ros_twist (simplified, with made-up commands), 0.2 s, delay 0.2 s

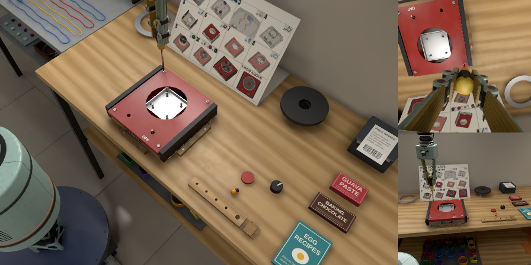R 297 -563 221, 0 0 -100, 92 40 0, 30. Base. Camera -534 -585 947, 54 -6 -84, -12 -99 0

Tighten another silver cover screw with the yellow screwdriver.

twist: {linear: {x: 0.000, y: 0.000, z: -0.024}, angular: {x: -0.02, y: 0.00, z: 0.12}}
gripper: {position: 0.020}
cmd_vel: {linear: {x: 0.000, y: 0.000}, angular: {z: 0.00}}
